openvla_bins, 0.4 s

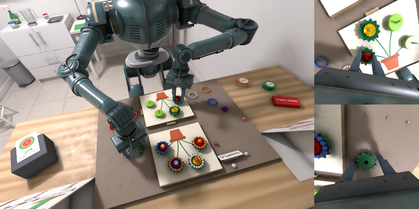R -87 175 582, 9 67 73, -81 48 -34, 66. L 100 -34 703, 2 77 64, -91 -25 33, 30. Base. Camera 568, -9 -67 -74

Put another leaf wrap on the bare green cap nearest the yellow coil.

128 128 128 128 128 128 136 128 128 128 128 128 128 92 128 128 128
